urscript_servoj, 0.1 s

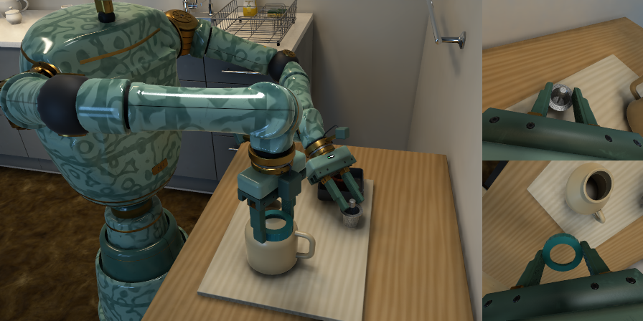R joints 118 23 -116 61 -96 101 -167, 613 -205 213, 0 1 -100, 22 98 1, 61. L joints 73 33 -83 91 41 -47 -117, 651 80 75, 73 -37 -58, -46 -89 -1, 34. Torso joints 311. Base. Camera 889 -693 699, -47 70 -54, 85 53 -6
servoj([2.0568, 0.3986, -2.0202, 1.0565, -1.6795, 1.7661, -2.9081]) # right
rq_move(115) # right
servoj([1.2824, 0.5682, -1.4496, 1.5831, 0.7214, -0.8211, -2.0356]) # left
rq_move(176) # left
set_torso([0.311])
set_base([0.000, 0.000, 0.0000])

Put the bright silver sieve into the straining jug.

rq_move(144) # right
servoj([1.2770, 0.5543, -1.4517, 1.5586, 0.7112, -0.8062, -2.0409]) # left
